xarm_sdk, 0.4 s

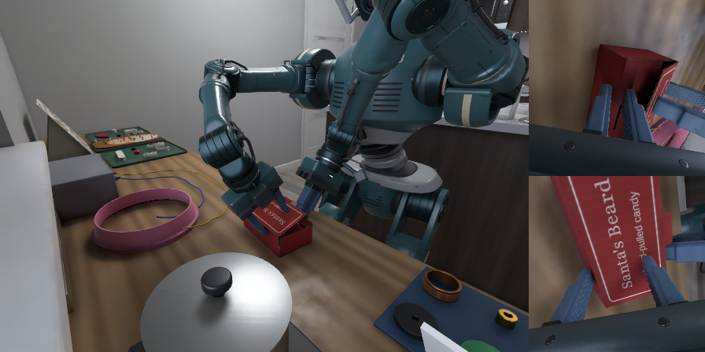R 413 -16 848, -50 7 -86, -86 12 50, 58. L 336 -3 837, 58 -8 -81, 80 -11 59, 15. Base. Camera 744 344 1147, -60 -70 -38, -75 66 -3
right.set_servo_cartesian([413.4, -15.8, 848.1, 149.9, 0.0, -98.2])
right.set_gripper_position(450)
left.set_servo_cartesian([336.0, -3.3, 836.6, 143.8, -0.1, 82.0])
left.set_gripper_position(114)
base.move(0.0, 0.0, 0.0)

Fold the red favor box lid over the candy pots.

right.set_servo_cartesian([413.7, -15.5, 848.6, 149.8, 0.1, -98.2])
right.set_gripper_position(449)
left.set_servo_cartesian([332.2, -2.7, 835.7, 144.3, -0.1, 82.0])
left.set_gripper_position(145)
base.move(-0.1, -0.1, 0.0)
